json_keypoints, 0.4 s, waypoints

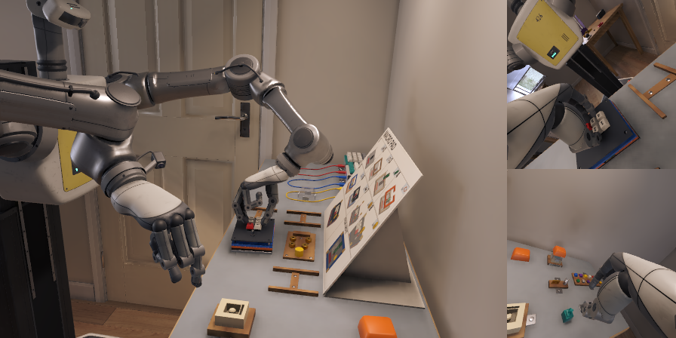R 531 -432 163, 31 -13 -94, 77 -55 32, 19, tips 15 26 134, 16 76 136, 7 47 80, -11 44 71. L 558 6 56, -5 -17 -98, 100 5 -6, 28, tips 15 -29 134, 25 -74 135, 7 -73 135, -11 -46 60. Base. Camera 708 -917 481, -16 94 -30, 98 18 2
{"right": {"points": [494.4, -416.6, 276.2, 515.9, -420.8, 156.6, 546.1, -442.5, 169.2], "thumb": [14.5, 26.0, 133.9], "index": [16.1, 75.9, 135.5], "middle": [6.7, 47.1, 80.2], "ring": [-10.7, 43.5, 71.1]}, "left": {"points": [564.1, 26.6, 173.9, 581.8, 7.3, 54.4, 534.0, 5.0, 57.3], "thumb": [15.1, -29.2, 134.1], "index": [25.5, -74.1, 135.2], "middle": [6.9, -72.6, 135.0], "ring": [-11.1, -46.4, 60.0]}, "base": [0.0, 0.0, 0.000]}

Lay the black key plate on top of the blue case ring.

{"right": {"points": [494.4, -416.4, 276.3, 516.0, -420.6, 156.8, 546.1, -442.3, 169.4], "thumb": [14.5, 25.2, 134.0], "index": [15.8, 76.0, 135.4], "middle": [6.5, 47.3, 80.0], "ring": [-10.7, 43.1, 71.2]}, "left": {"points": [564.6, 27.1, 169.2, 574.9, 7.4, 50.1, 541.9, 5.8, 52.1], "thumb": [14.0, -50.1, 127.1], "index": [24.1, -63.4, 132.3], "middle": [6.2, -63.3, 131.4], "ring": [-11.0, -45.9, 60.2]}}
